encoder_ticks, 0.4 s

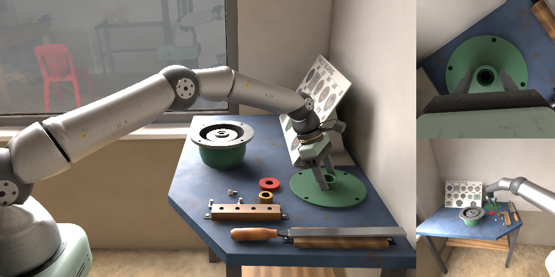R joints 50 71 -14 44 -12 56 -108, 403 -666 28, -21 -37 -91, -87 50 0, 63. Torso joints 520. Camera -461 -428 553, 91 9 -41, 8 -100 -5
2617,2852,1893,2549,1910,2687,823,63,520

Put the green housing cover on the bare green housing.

2617,2831,1893,2567,1909,2689,819,42,520
